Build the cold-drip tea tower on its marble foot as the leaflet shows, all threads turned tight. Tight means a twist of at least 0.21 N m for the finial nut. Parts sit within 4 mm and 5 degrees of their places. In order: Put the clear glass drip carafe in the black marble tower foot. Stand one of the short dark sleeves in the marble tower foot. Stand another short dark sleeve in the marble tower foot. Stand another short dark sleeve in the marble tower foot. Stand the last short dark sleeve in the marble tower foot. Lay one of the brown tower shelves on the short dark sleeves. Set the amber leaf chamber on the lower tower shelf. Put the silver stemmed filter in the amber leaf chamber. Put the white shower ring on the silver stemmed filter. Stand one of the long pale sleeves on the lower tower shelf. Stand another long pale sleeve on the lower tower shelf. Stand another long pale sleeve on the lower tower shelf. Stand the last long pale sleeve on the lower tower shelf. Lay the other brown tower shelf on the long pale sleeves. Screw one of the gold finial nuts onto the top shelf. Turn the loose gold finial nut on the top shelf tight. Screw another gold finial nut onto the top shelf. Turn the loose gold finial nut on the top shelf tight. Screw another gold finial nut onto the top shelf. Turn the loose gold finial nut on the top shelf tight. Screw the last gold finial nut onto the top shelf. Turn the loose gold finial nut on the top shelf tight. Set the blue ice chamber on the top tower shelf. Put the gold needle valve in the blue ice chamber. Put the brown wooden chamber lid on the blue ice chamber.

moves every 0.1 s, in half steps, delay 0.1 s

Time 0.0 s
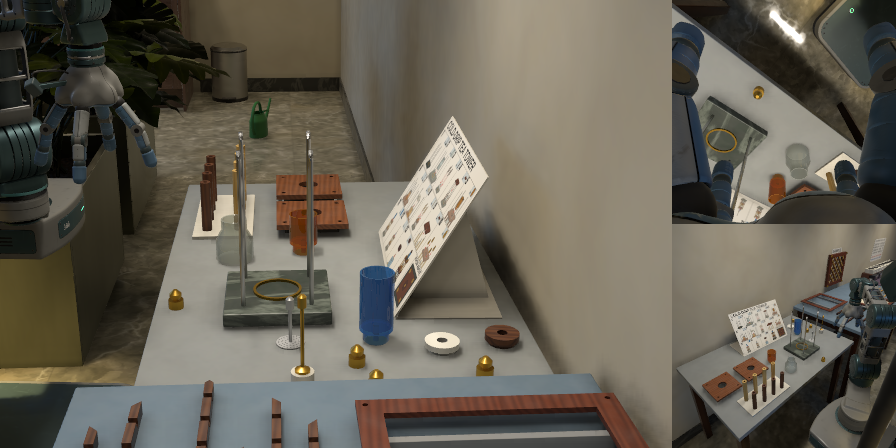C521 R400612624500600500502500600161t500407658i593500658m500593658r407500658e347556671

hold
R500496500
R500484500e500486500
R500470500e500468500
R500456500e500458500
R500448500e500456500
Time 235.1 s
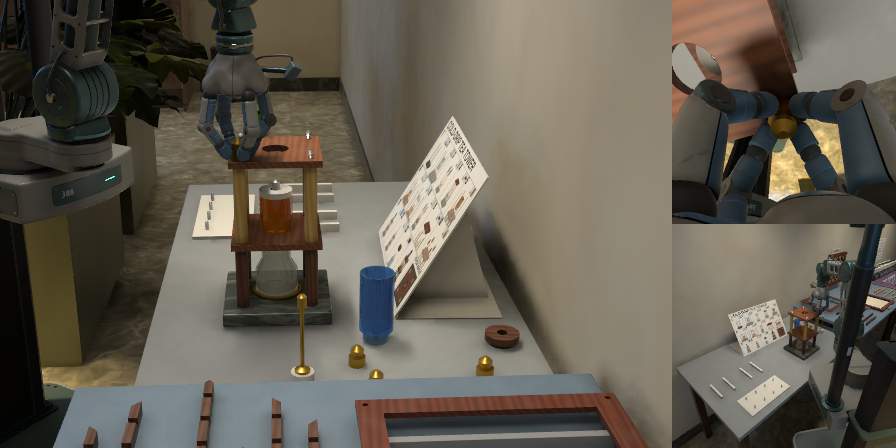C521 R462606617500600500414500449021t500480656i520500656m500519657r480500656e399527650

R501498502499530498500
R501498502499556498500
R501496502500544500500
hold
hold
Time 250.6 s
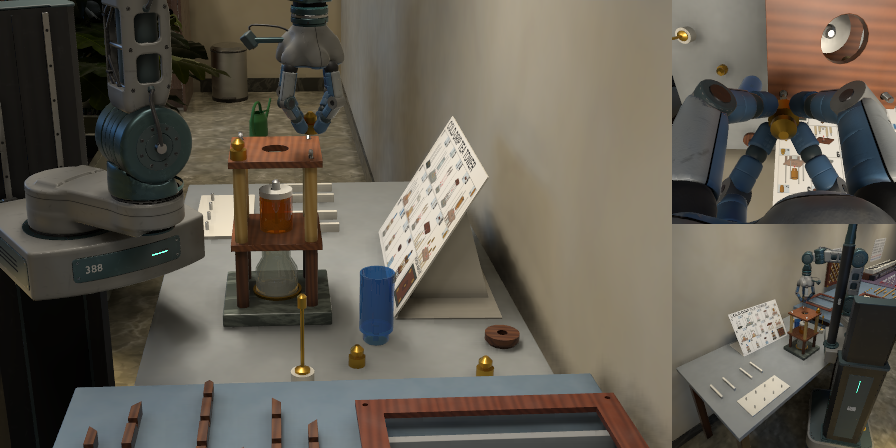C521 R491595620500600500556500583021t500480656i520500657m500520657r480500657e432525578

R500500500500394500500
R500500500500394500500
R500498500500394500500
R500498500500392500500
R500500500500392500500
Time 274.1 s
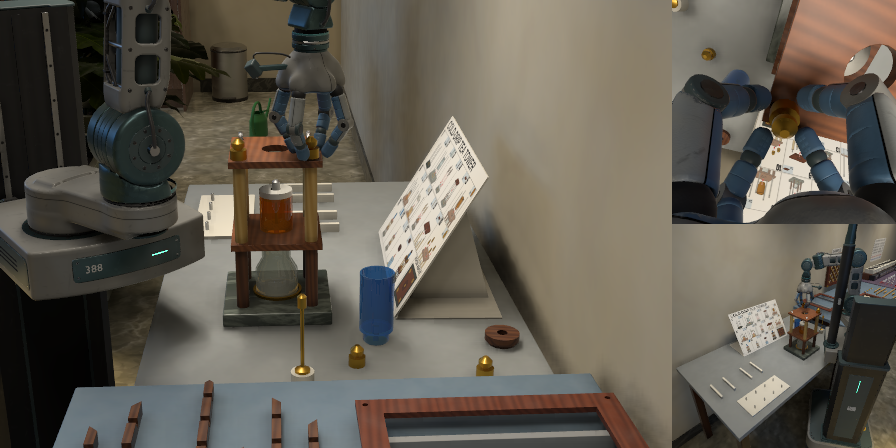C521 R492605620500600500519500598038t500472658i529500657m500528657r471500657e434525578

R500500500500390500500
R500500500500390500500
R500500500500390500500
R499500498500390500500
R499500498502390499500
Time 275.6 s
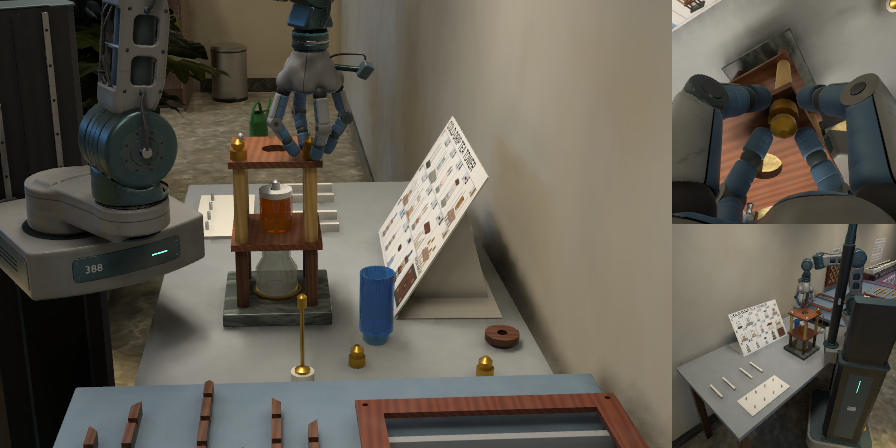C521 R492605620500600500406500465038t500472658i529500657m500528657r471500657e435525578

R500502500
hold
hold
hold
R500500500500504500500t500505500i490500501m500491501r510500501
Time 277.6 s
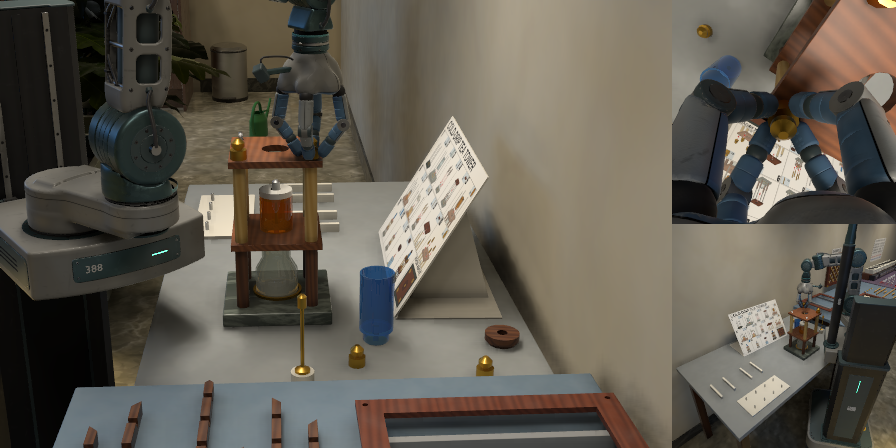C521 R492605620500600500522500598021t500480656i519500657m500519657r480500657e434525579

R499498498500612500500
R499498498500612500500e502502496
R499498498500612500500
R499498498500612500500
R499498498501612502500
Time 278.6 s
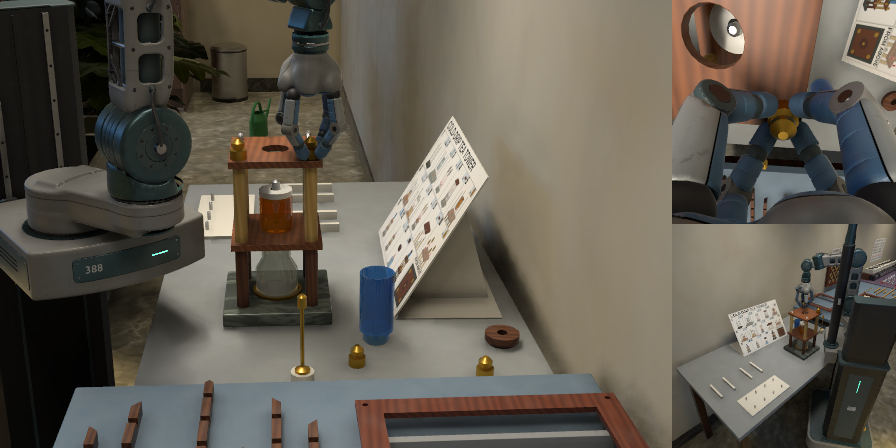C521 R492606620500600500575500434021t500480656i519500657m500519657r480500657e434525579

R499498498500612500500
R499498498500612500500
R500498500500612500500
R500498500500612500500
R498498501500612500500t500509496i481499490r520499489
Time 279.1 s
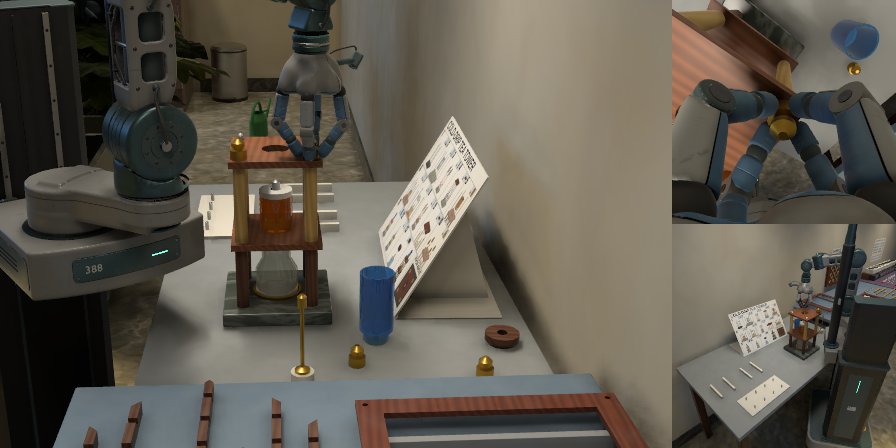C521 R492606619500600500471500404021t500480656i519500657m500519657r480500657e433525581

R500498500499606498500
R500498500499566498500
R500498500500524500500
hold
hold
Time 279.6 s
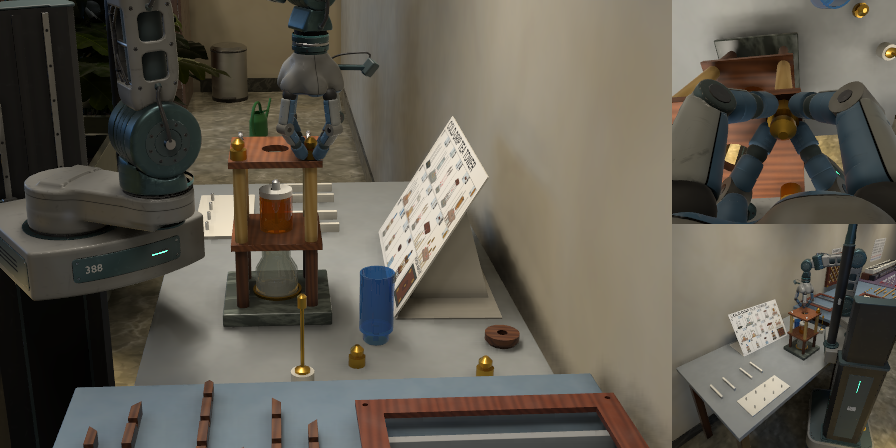C521 R492606619500600500428500430021t500480656i519500657m500519657r480500657e432525582

Rt500504498i486499493m500488494r514499493
Ri486499493r514499493
Ri486499493r515499492
R500496500i486499493r515499492
Ri486499493r515499492
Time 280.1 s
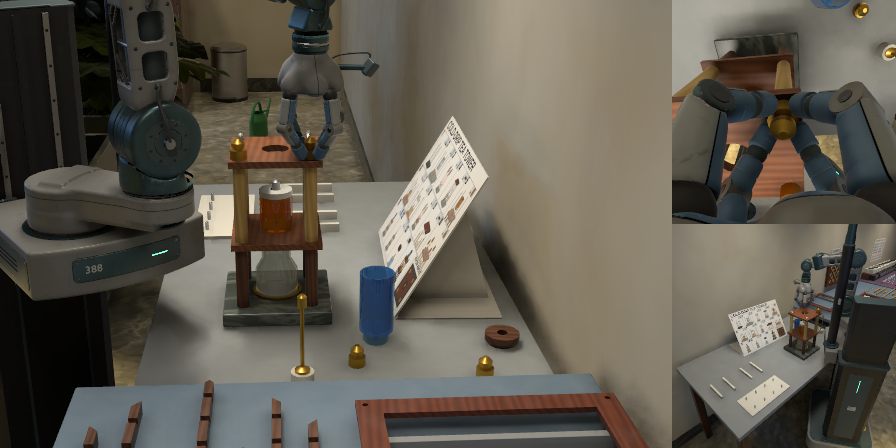C521 R492606619500600500429500430021t500479656i519500657m500519657r480500657e432525582

Ri486499493r515499492
Ri486499493r515499492
Ri486499493r515499492
Rt500502499i493499497m500494497r508499497
R500496500500498500500t500499500i501500500m500499500r500500501
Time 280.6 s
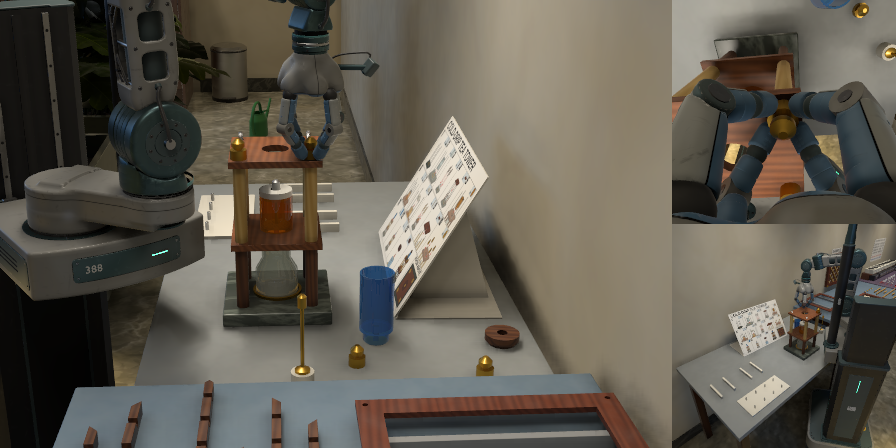C521 R492606619500600500429500430022t500479656i519500657m500519657r480500657e432525582

R500496500500488500500t500498500i502500500m500502500r498500500
R500496500500474500500t500496500i504500500m500504500r496500500
R500498500500448500500t500494500i507500499m500507499r493500499
R500500500500418500500t500496501i507500500m500508500
R498500501500396500500t500497501m500505500
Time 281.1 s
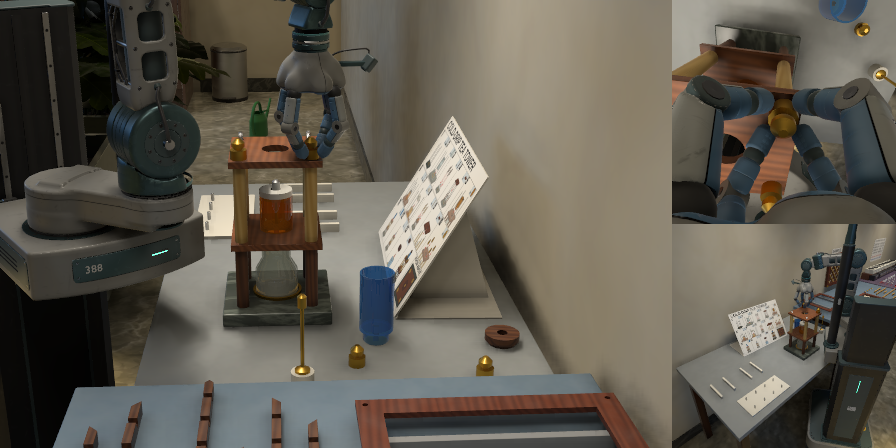C521 R492605620500600500452500412033t500474656i525500657m500525657r474500657e432525582

R499500498500388500500
R499500498500388500500
R500500500500388500500
R500500500501388502500
R500498500501388502500
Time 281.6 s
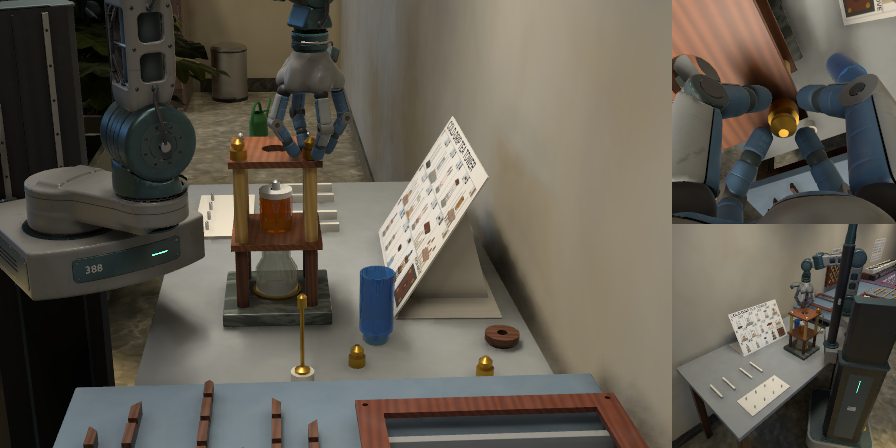C521 R492605620500600500550500413038t500472657i529500657m500529657r471500657e433525580

R500498500500388500500
R500500500500388500500
R500500500500390500500
R500500500500390500500
R500500500500388500500
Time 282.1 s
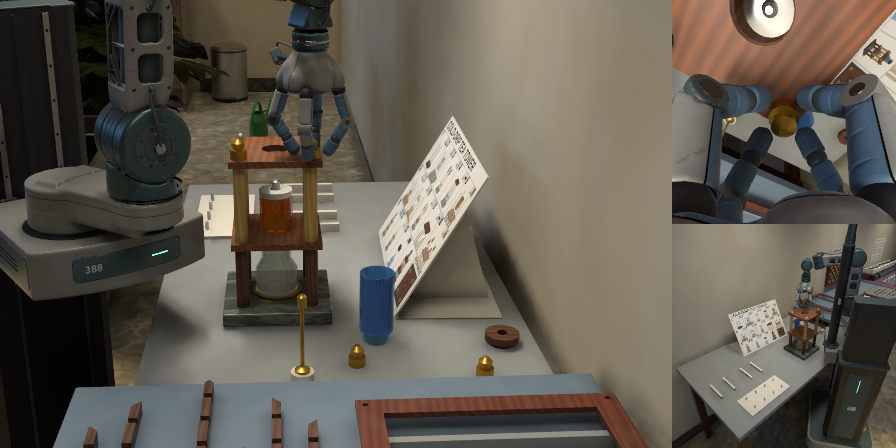C521 R492605619500600500600500498038t500472657i529500657m500529657r471500657e434525579

R500500500500388500500
R500500500500388500500
R498500501500388500500
R500500500500388500500
R500500500500388500500
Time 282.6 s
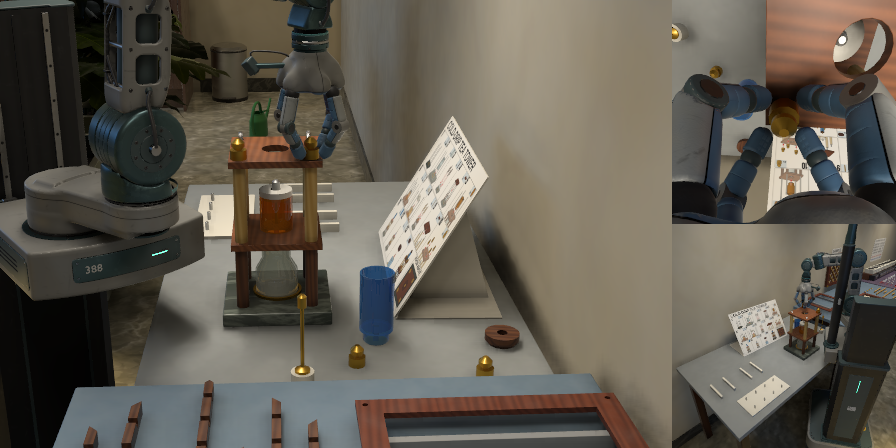C521 R492605620500600500552500585038t500472657i529500657m500529657r471500657e434525578

R499500498500388500500
R499500498500388500500
R500498500500388500500
R500500500500390500500
R500500500500390500500
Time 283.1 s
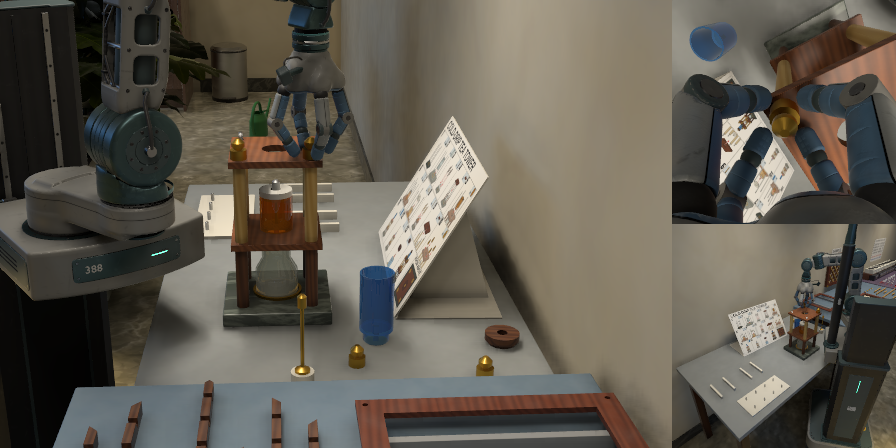C521 R492605620500600500453500588038t500472657i529500657m500529657r471500657e434525578

R500500500500388500500
R498500501500412500500
R500500500499456498500
hold
hold
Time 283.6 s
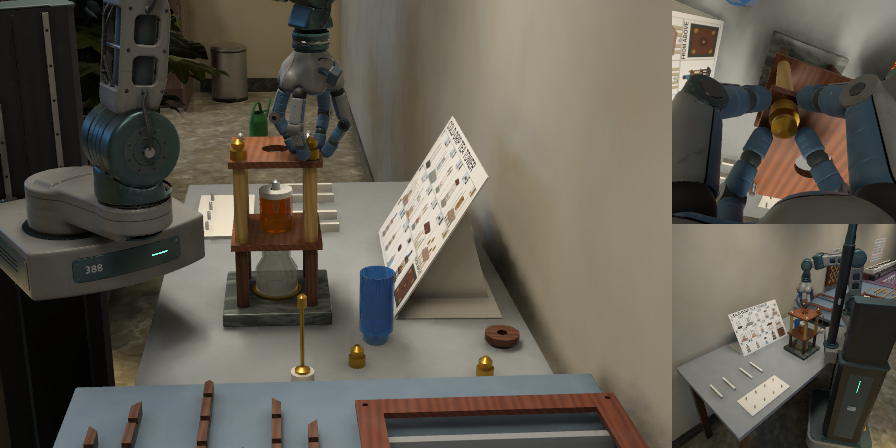C521 R492605619500600500407500536038t500472657i529500657m500529657r471500657e435525578

hold
hold
hold
R498500501
hold
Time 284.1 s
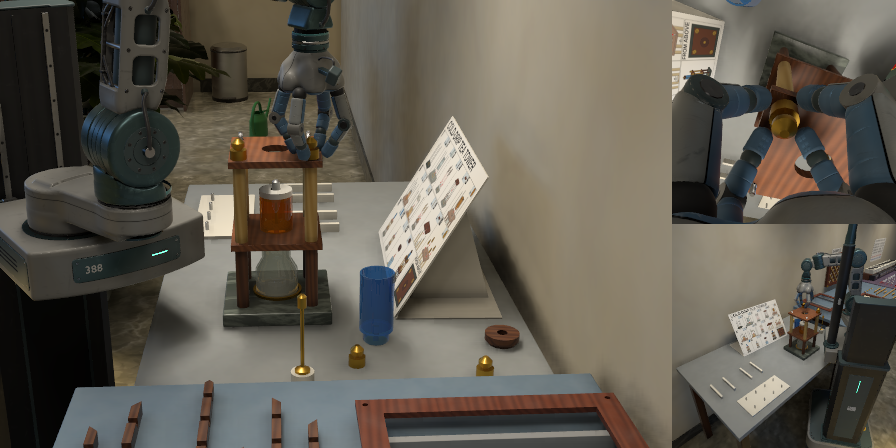C521 R492605619500600500407500537038t500472657i529500657m500529657r471500657e435525578

hold
hold
R499500498501504502500t500504500i491500500m500490500r510500500
R499500498500506500500
R500500500500508500500t500504500i495500500m500496500r504500500
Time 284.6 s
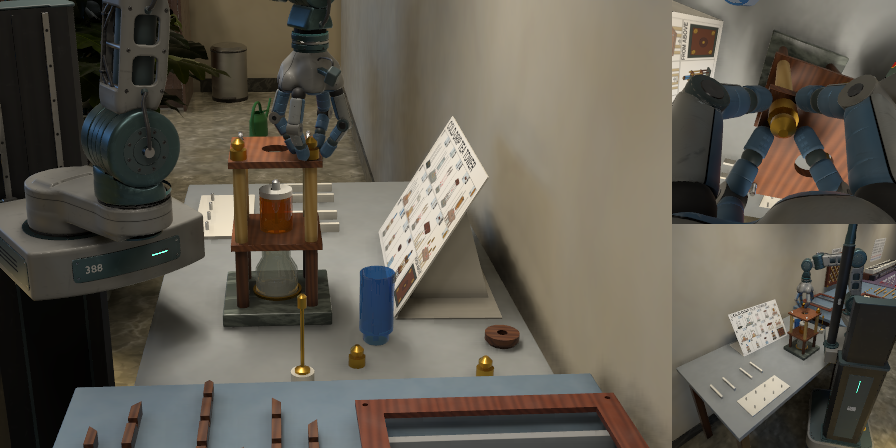C521 R492605619500600500408500538032t500474657i525500657m500525657r475500657e435525578

R500500500500514500500t500504500i496500500
R502500499500548500500t500504501i499500500m500501500
R500500500500584500500t500504500
R500500500500600500500t500504497i491500495m500491496r510500496
R500502500500602500500t500509494i482500491m500482491r518500491
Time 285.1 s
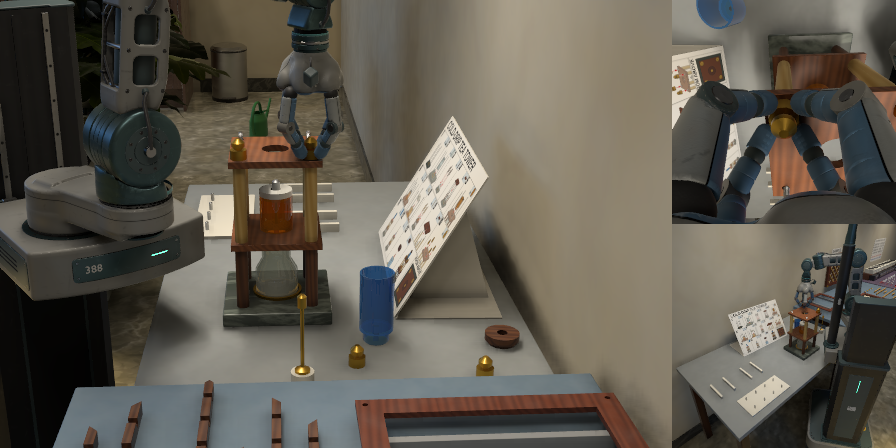C521 R492605619500600500433500574025t500479658i521500658m500523657r477500657e434525578

R498500501500604500500t500513492i476500487m500476487r524500488
R500498500500604500500i478500488r522500489
R500498500500604500500m500479489
R500498500500604500500
R500498500500604500500
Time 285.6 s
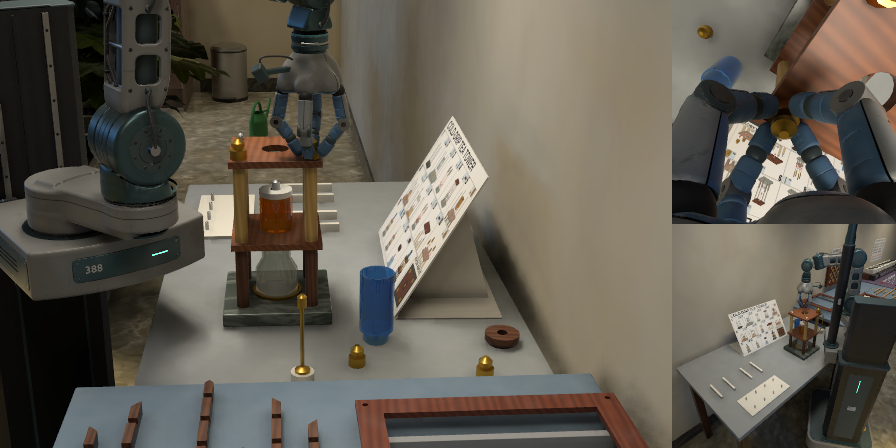C521 R492605620500600500522500597021t500481655i519500656m500520656r480500656e434525578

R500498500500604500500t500511495
R500498500500604500500
R500498500500604500500e503500498
R502498499500604500500
R499498498500602500500
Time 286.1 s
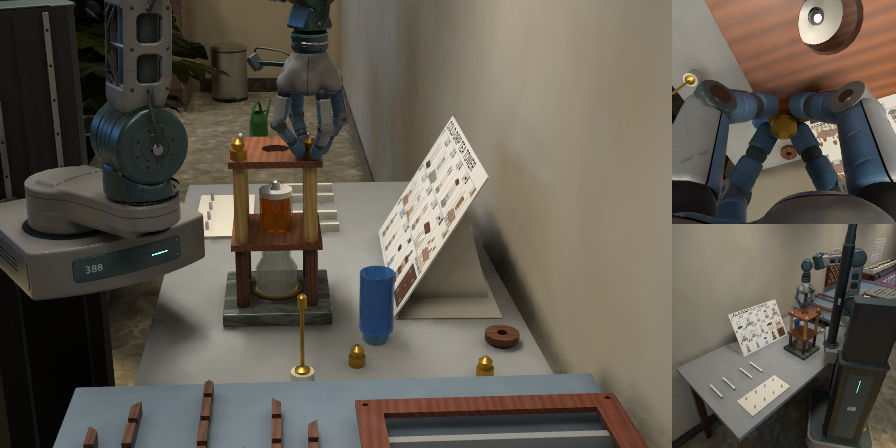C521 R492605620500600500593500537021t500481656i519500656m500520656r480500656e434525579

R500498500500604500500
R501498497500604500500
R499498498502604499500
R499498498500604500500
R499498498500604500500i478499488r522499488
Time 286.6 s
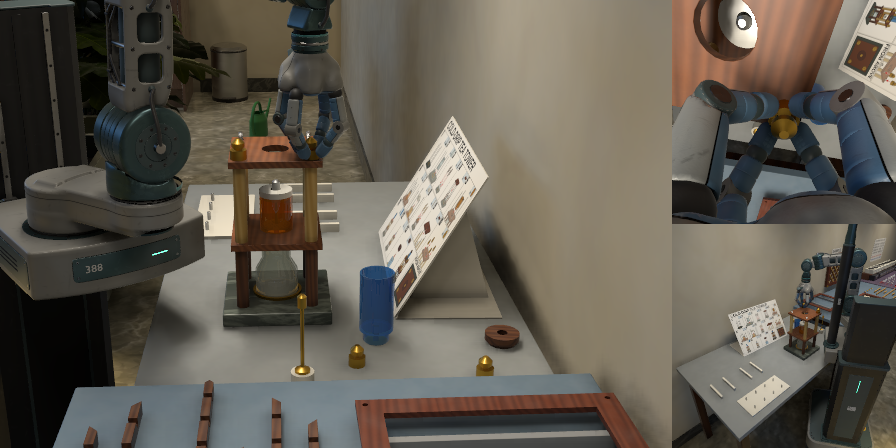C521 R492605620500600500584500446021t500481656i519500657m500520656r480500656e434525579

R499500498500604500500
R499498498500604500500
R499498498500596500500
R499498498500562500500
Rt500508496i482499490m501482491r519499490
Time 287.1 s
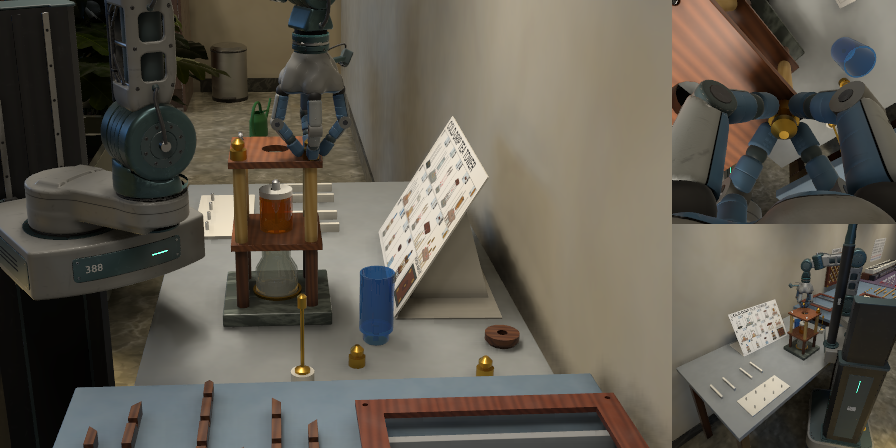C521 R492605620500600500510500401021t500480656i519500657m500520656r480500656e433525581

Rt500510495i479499488m501480489r521499488
Ri478499488m501479489r522499488
R499498498500506500500i478499488m501479489r522499488
R499498498500526500500i478499488m501479489r522499488
R499498498500544500500i478499488m501479489r522499488
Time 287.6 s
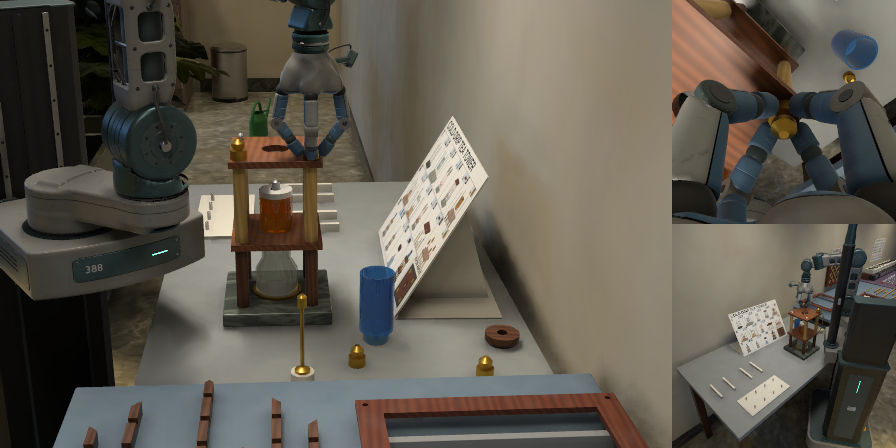C521 R492605620500600500502500400021t500480656i519500657m500520656r480500656e433525581

R499498498500536500500i478499488m501479488r522499487
Ri478498488m501479488r522498487
Ri478498488m501479488r522498487
Ri478498488m501479488r522498487
Rt500508496i483499491m501484492r517499491
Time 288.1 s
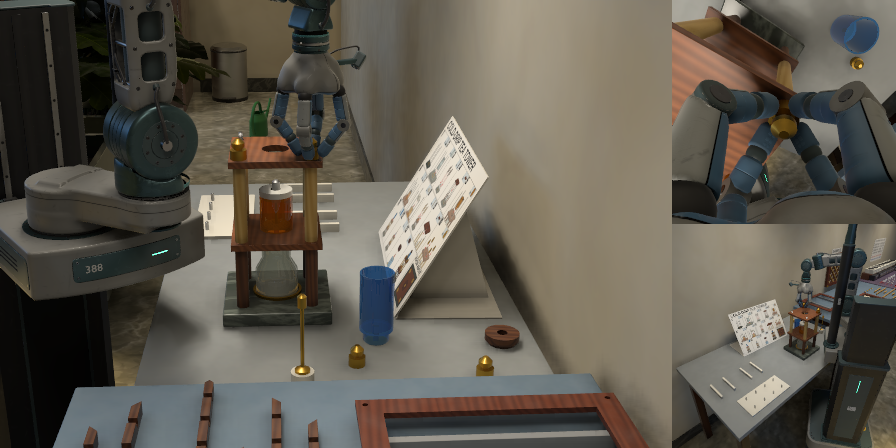C521 R492605620500600500483500401021t500480656i519500657m500520656r480500656e433525581

Rt500503499i494500498m500494498r506500498
R499496498t500499500i501500500m500501500r499500500
Rt500497500i503500500m500503500r497500500
Rt500495500i505500500m500505500r495500500
Rt500490500i510500499m500510500r490500500
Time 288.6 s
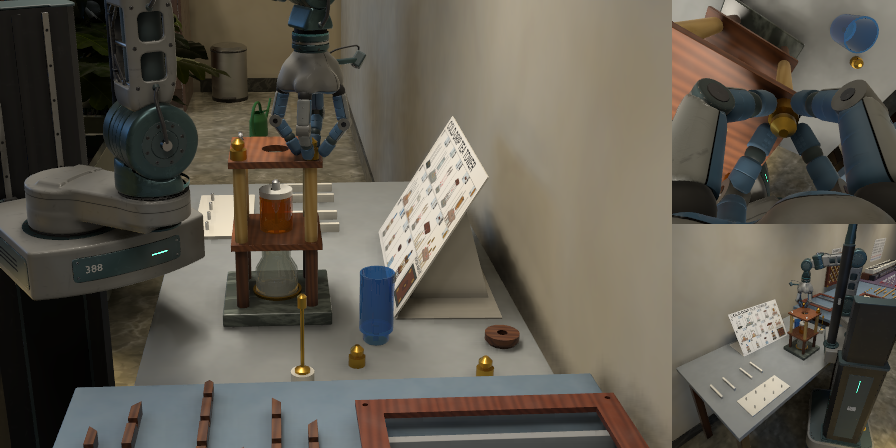C521 R492605619500600500483500401027t500477656i523500657m500523657r477500657e432525581

Rt500491501i510500500
Rt500495501i507500500r494500500
R500494500t500493501i509500501m500509501r492500501
R500472500t500491500i509500500m500510500r491500500
R499452498t500492500m500508500
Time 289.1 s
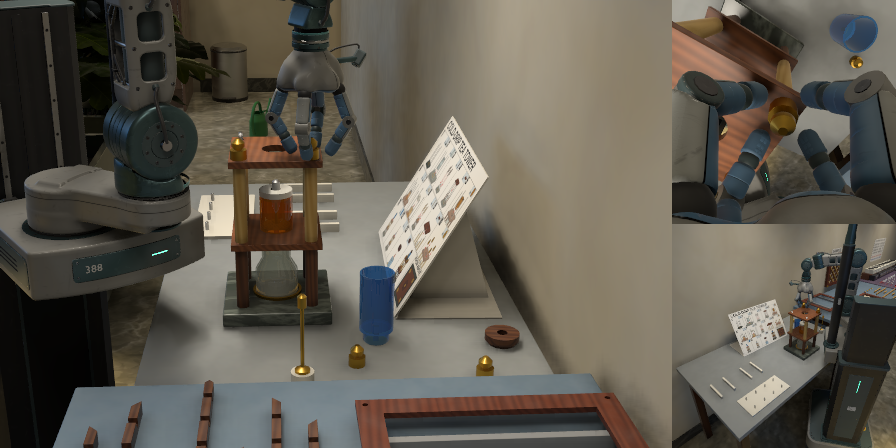C521 R492604619500600500483500402049t500466657i534500657m500534657r466500657e432525581

R500446493i504500500r495500500
R501450478
R505462449
R507478420
R509500404
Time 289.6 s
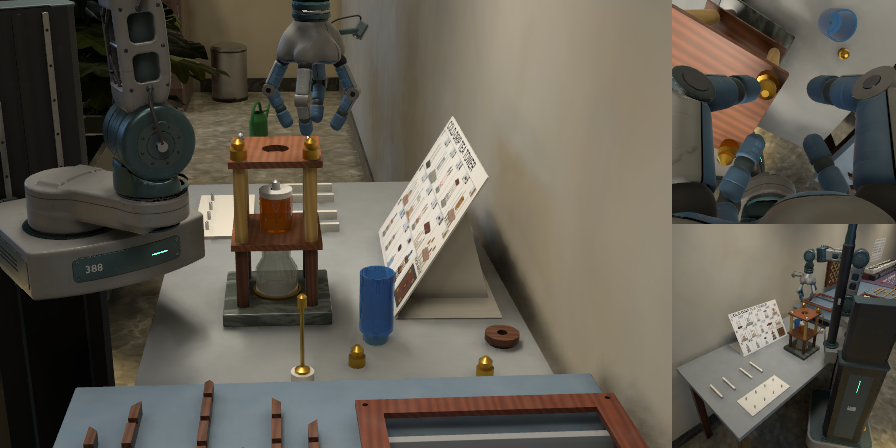C521 R492592612500600500483500401062t500460657i540500657m500540657r460500657e429525579

R512524401500494500500
R514550409500482500500
R515570422500472500500
R514586441499468498500
R516598456497466499500
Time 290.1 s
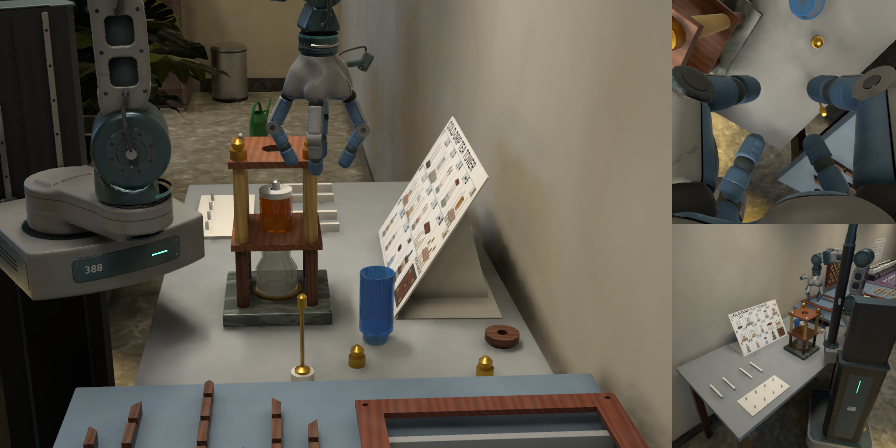C521 R496603588499600501498501400062t500460657i540500657m500540657r460500657e427525573

R516602468499466498500
R515606475499468498500
R515606482499474498500e557512495
R517606485499482498500
R520608486501490497500
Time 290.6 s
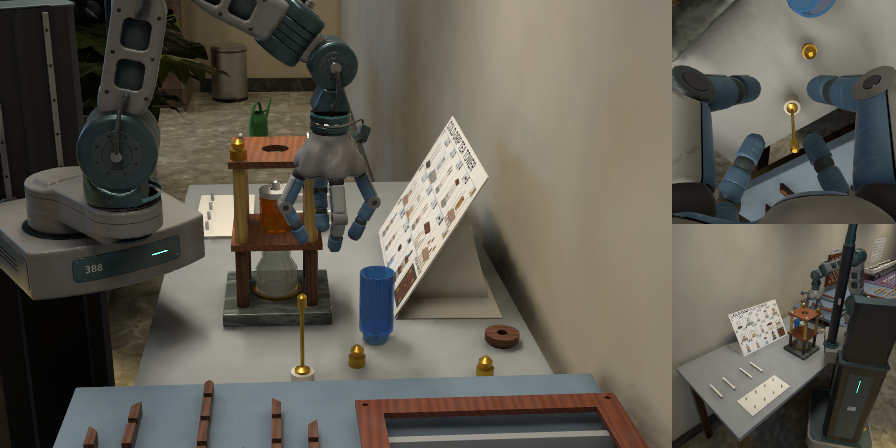C521 R500631581499600500525500403062t500460657i540500657m500540657r460500657e439526572

R523608489
R527604491
R528598493
R529586497
R526572501
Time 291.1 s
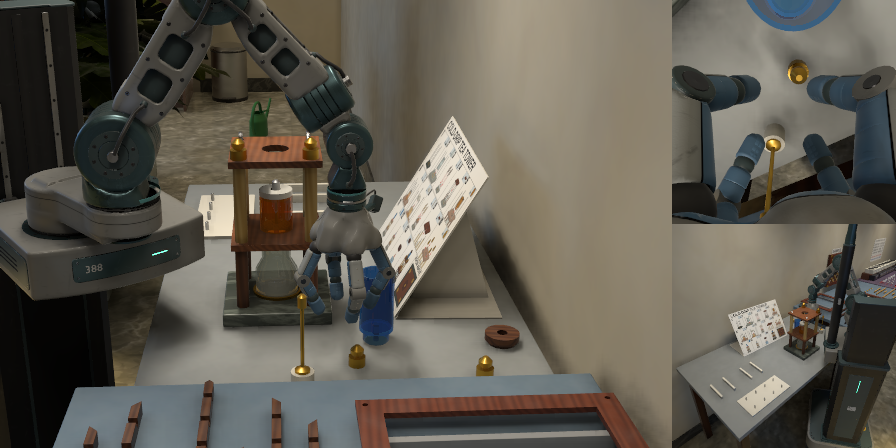C521 R507659577499600500527501404062t500460657i540500657m500540657r460500657e461536573

R524552505
R519534505
R511516503
hold
hold
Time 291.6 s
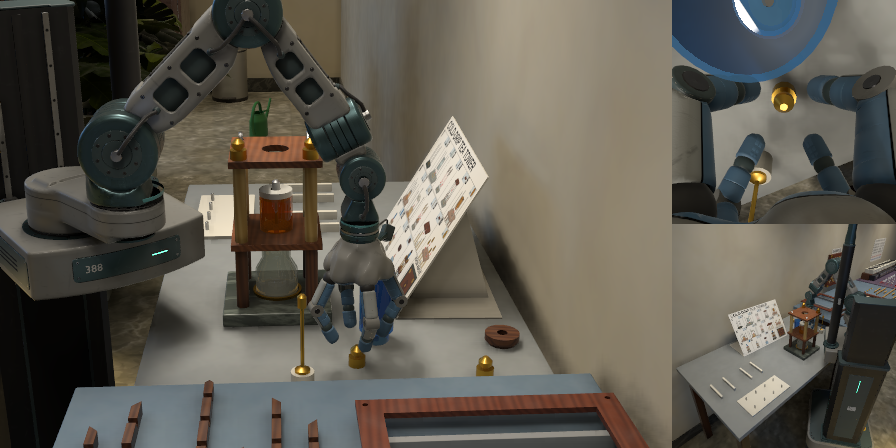C521 R511669578500600500527500404062t500460657i540500657m500540657r460500657e472544574

R498514501t500502500i498500500m500499500r502500500
R498530501t500512500i488500500m500489500r512500500
R500540500
R500540500t500512500i488500500m500489500r512500500
R500534500t500512500i488500500m500489500r512500500
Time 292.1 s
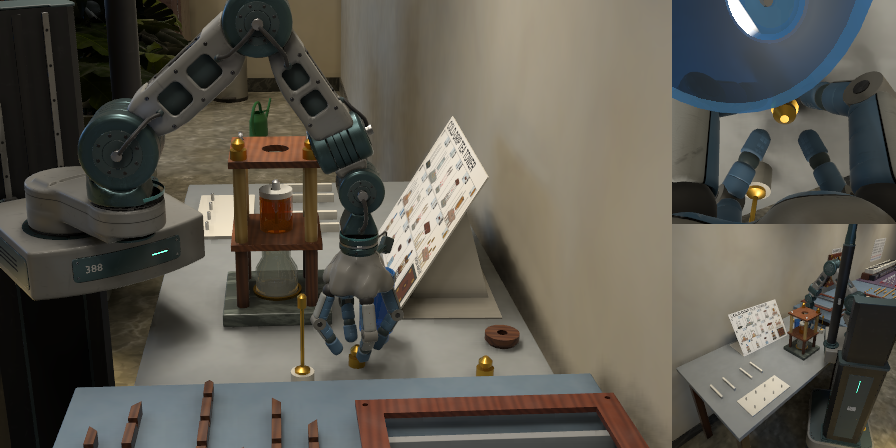C521 R511676578500600500527500404040t500471657i529500657m500530657r471500657e476548575

R500524500t500505500i493500500m500489500r510500500
R500512500t500505500i495500500m500496500r505500500
Rt500503500i496500500m500495500r504500500
R500500500t500504499i495500498m500496498r505500498
Rt500507496i488500494m500489495r513500494
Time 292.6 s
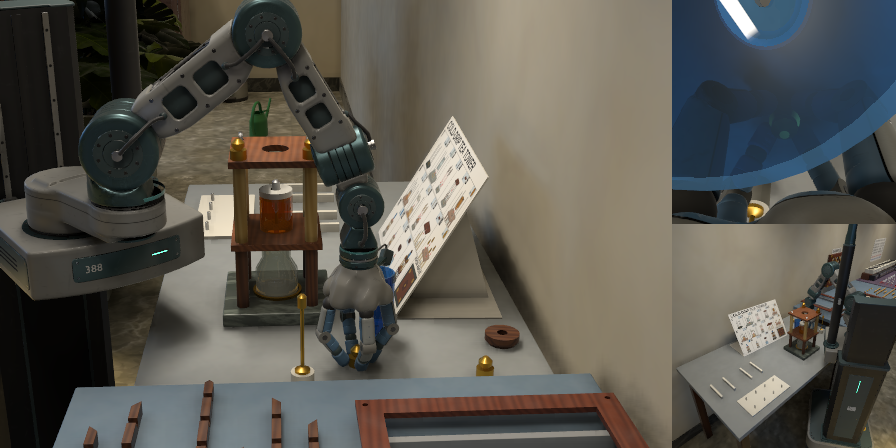C521 R511680578500600500527500404025t500479658i522500658m500522658r479500658e478550575

Rt500508496i486500493m500488494r514500493
Ri488500494
Ri488500494
Ri487500494
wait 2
R499474498
R499448498
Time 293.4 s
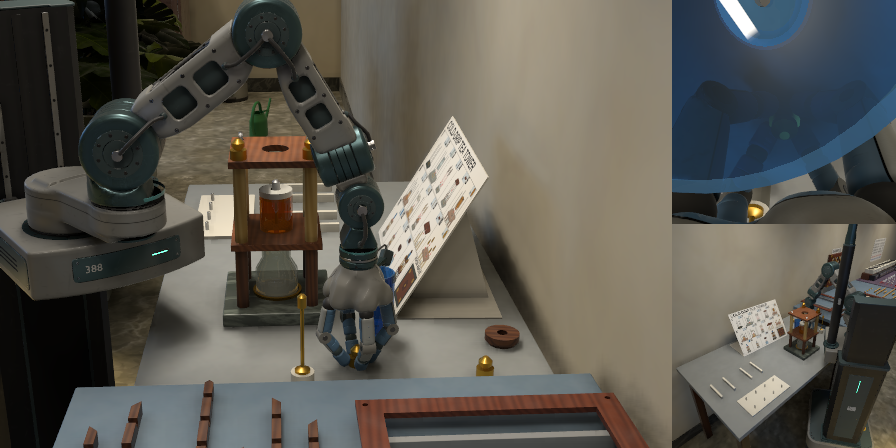C521 R511680578500600500527500404022t500480657i520500657m500521657r480500657e478551575

R500422496t500508496i486500493m500488494r514500493
R506406494
R513396502498498501500t500509496i485500492m500486493r516500492
R519392512t500510495i483500491m500484492r518500491
R523394524501498502500t500511495i482500491m500483491r519500490
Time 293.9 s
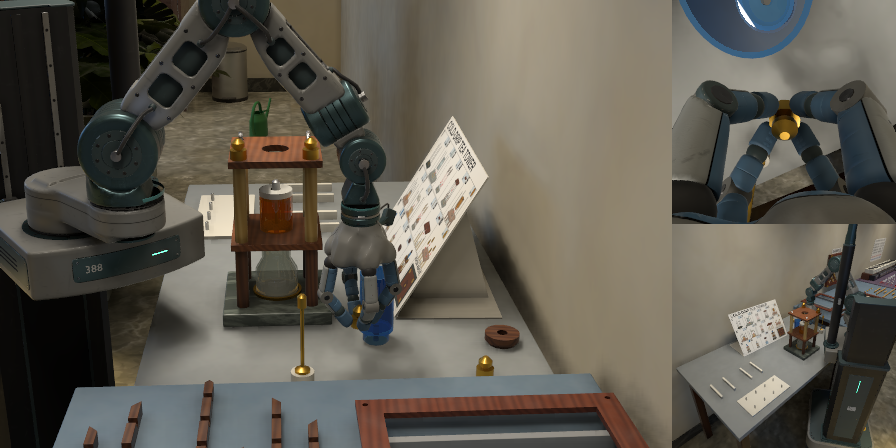C521 R512659577501600500528500404021t500480657i520500657m500521657r480500657e466538574

R523396531501498502500
R521398541
R518402552498498501500
R515408561498496501500
R511412570
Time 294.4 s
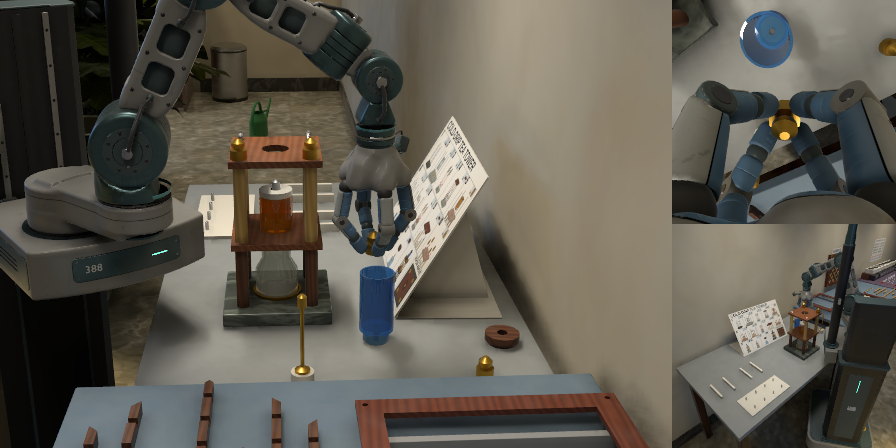C521 R518632587501600500530500404021t500480656i520500657m500520656r480500657e455531578

R504418579501498502500
R495426584501498502500
R487434586e489496525
R481438590500498500500
R470444592500498500500
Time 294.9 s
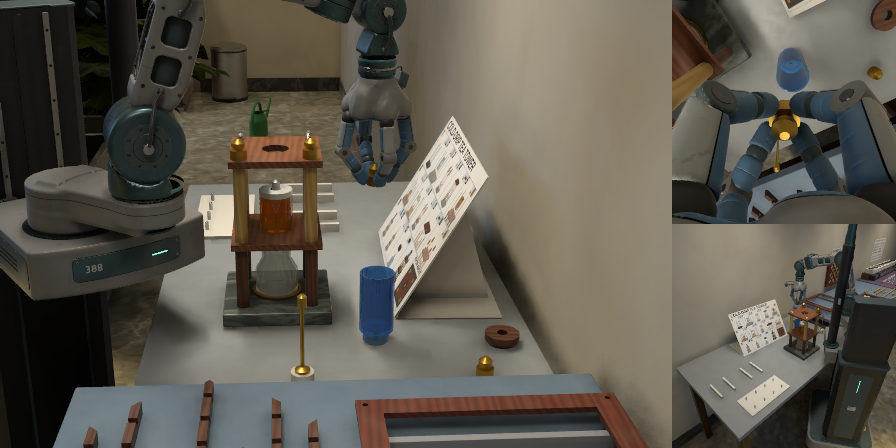C521 R518611608500600500532500405021t500480656i520500657m500520656r480500657e451528585

R462450594500496500500
R457456592
R447460588501498502500
R440466584501498502500
R435470579
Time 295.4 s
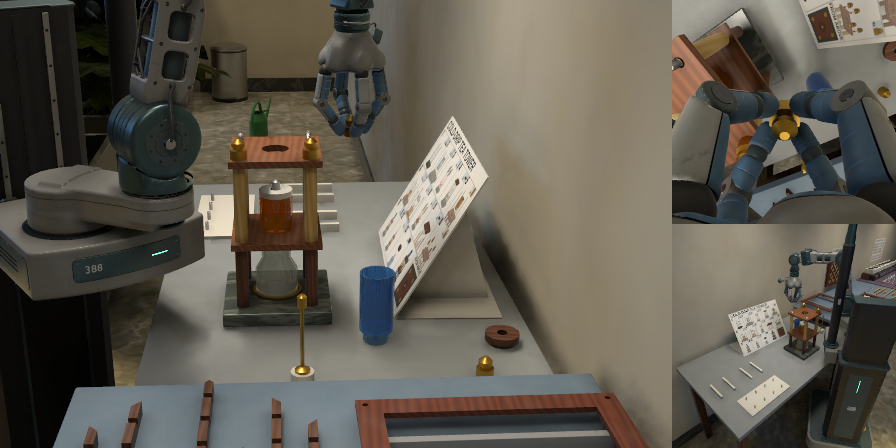C521 R507598632500600500534500406021t500481656i520500657m500520656r480500657e446526592

R435480568500498500500
R442488555
R457500537501498502500
R471510522501490502500
R484510509501454502500
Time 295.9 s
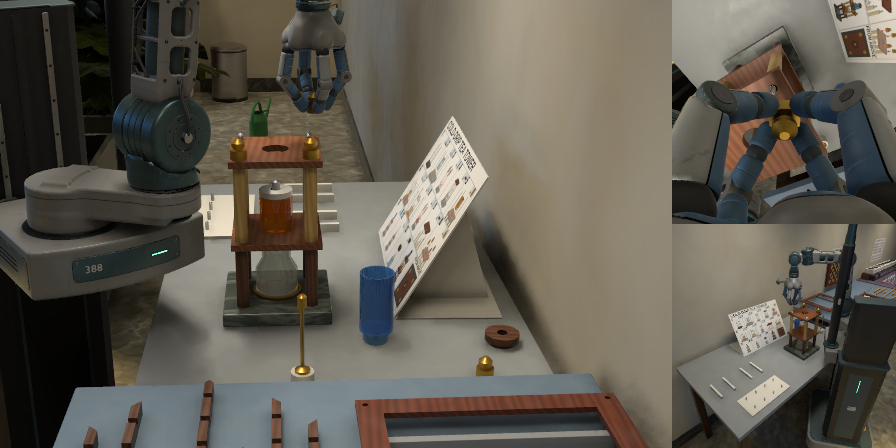C521 R491593648501600500535500406021t500481656i520500657m500520656r480500657e442525596

R495502503500412500500
R500498500500392500500
R502500499501388502500
R502500499501388502500
R500498500500388500500
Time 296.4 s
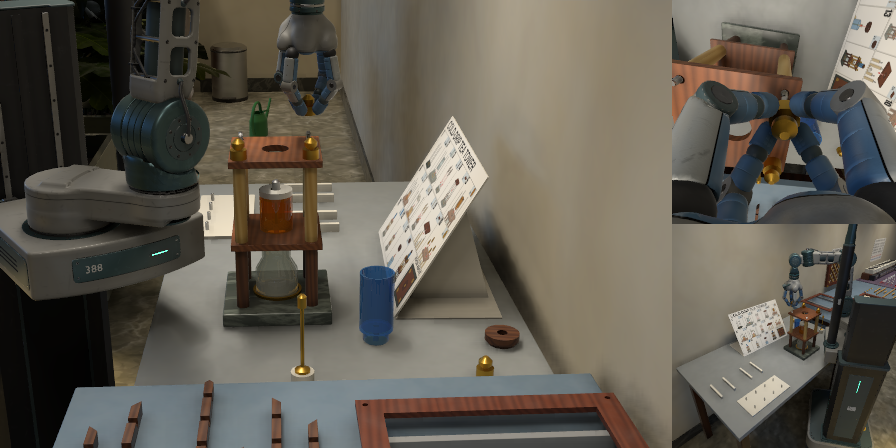C521 R489595650500600500589500455021t500481656i520500657m500520656r480500657e442525595

R499498498500388500500
R499500498500388500500
R500500500500388500500
R500500500500388500500
R500498500500388500500
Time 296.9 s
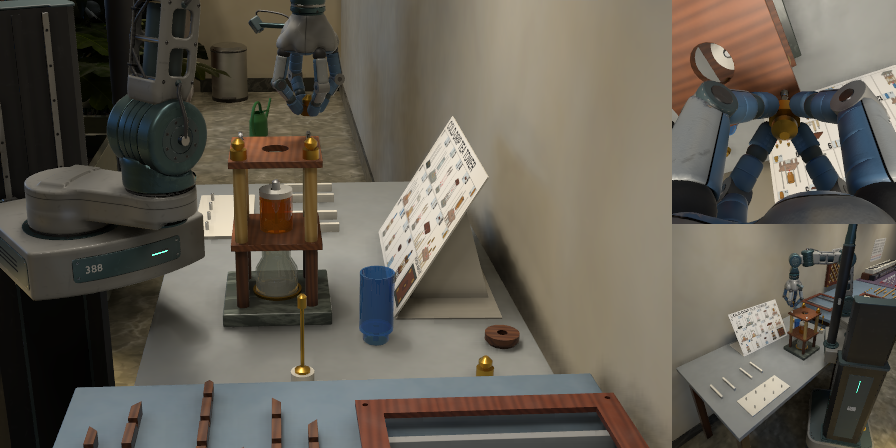C521 R490595649500600500584500554021t500481656i520500657m500520656r480500657e443526595

R500498500500388500500
R500498500500388500500
R498500501500388500500
R497500499500388500500
R499500498500396500500
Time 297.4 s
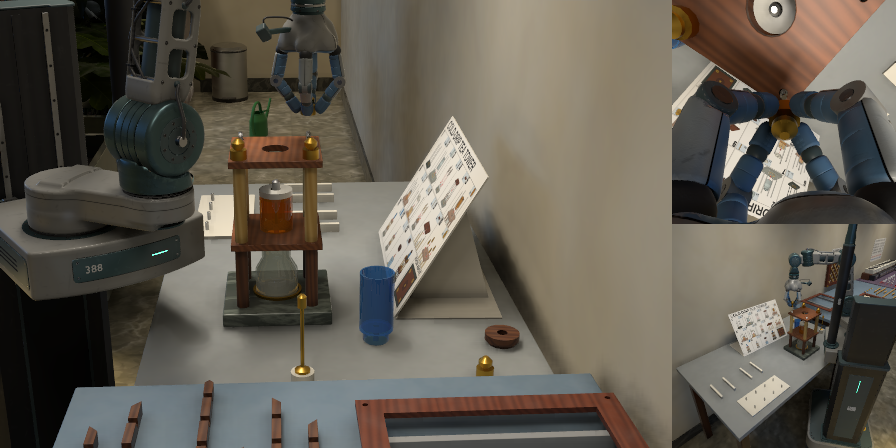C521 R489594650500600500496500600021t500481656i520500657m500520656r480500657e443526594

R500498500500434500500
hold
hold
hold
R500500500500454500500
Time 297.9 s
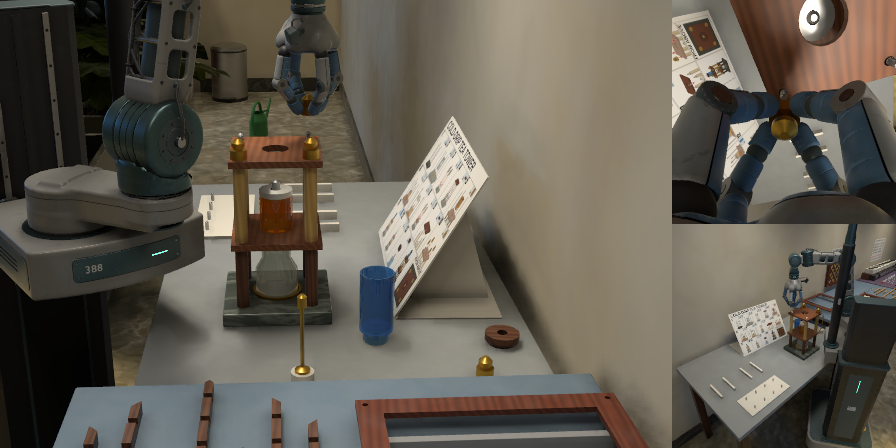C521 R489594650500600500448500586021t500481656i520500657m500520656r480500657e443526594

R500500500500406500500
R499500498502388499500
R499500498502388499500
R500498500500388500500
R500498500500388500500
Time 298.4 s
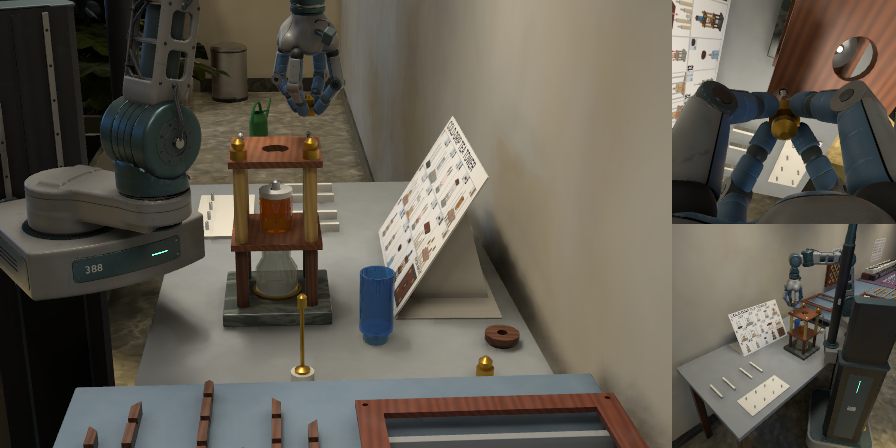C521 R489595649500600500404500528021t500481656i520500657m500520656r480500657e443527594

R500500500500388500500
R499500498500396500500
R498498501500434500500
R500498500502476499500
hold
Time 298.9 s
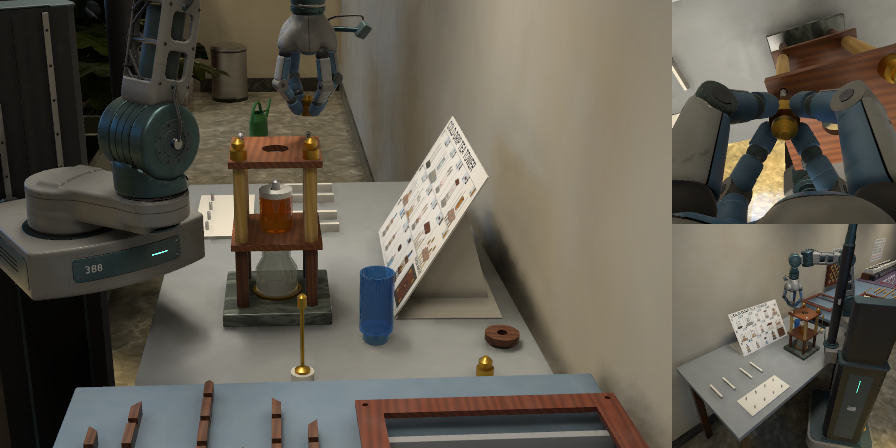C521 R489595650500600500419499442021t500481656i520500657m500520656r480500657e444527594

R499500498500500500500
Rt500510495m499484491r519501489
Rm499484491r519501489
R500502500i482501490m499484491
R500520500i482501490m499484492r519501490
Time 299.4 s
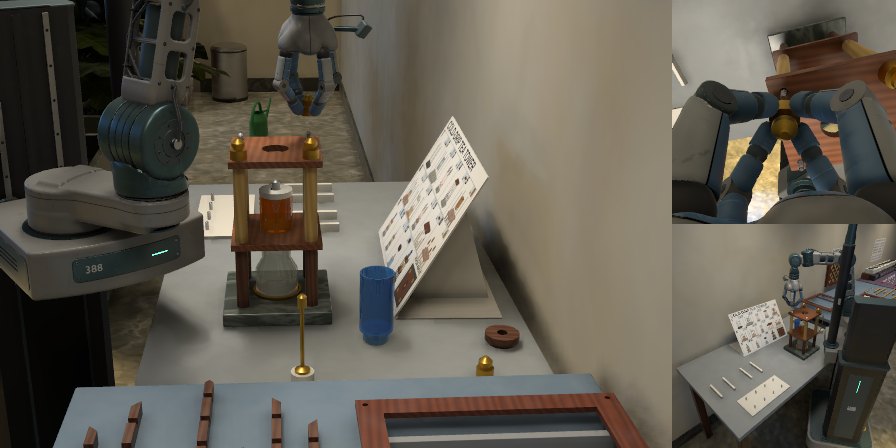C521 R489595649500600500420500440021t500480656i520500657m500520656r481500657e444527594

R501538502
R501538502
R500530500
R497516499i482501491m499484492r519501490
Ri482501491m499484492r519501490
